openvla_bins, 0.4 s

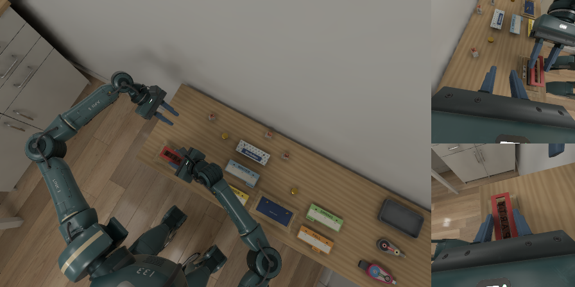R -147 54 953, -64 -21 74, 48 -86 17, 41. L -155 -92 926, 67 50 56, -48 86 -19, 29. Base. Camera 1014, 0 -21 -98

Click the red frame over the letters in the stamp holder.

128 130 134 128 128 128 57 128 128 128 128 128 128 67 128 128 128
